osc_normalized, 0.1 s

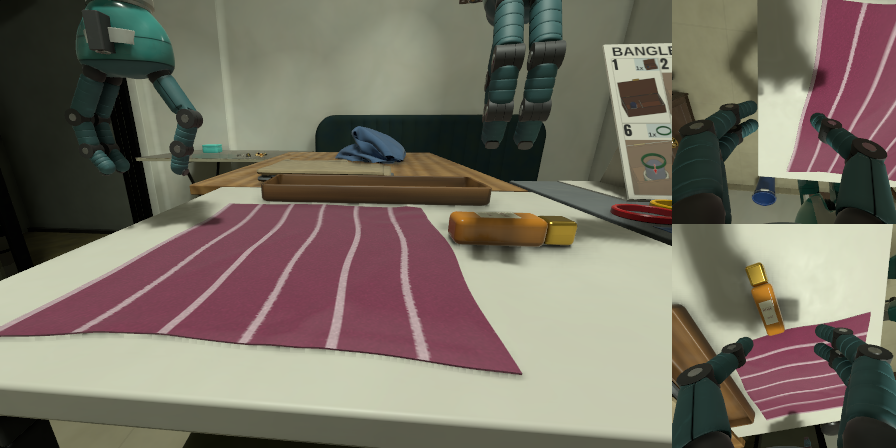R 449 -189 119, -1 0 -100, -91 41 1, 69, tips 0 -44 145, 12 42 147, -12 42 147. L 548 167 83, -1 2 -100, -15 -99 -2, 58, tips 0 38 146, 12 -37 146, -12 -37 146. Base. Head -6 18. Camera 182 -10 119, 95 -10 -31, -11 -99 0

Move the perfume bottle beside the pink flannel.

[0.025, -0.057, -0.049, 0.000, -0.005, 0.086, -0.09, 0.000, 0.000, 0.000, 0.000, 0.000, 0.000, 0.000, 0.000, 0.000, 0.123, -0.105, -0.018, -0.003, 0.001, -0.016, -0.07, 0.000, 0.000, 0.000, 0.000, 0.000, 0.000, 0.000, 0.000, 0.000, 0.000, 0.000, 0.000, 0.000, 0.000]
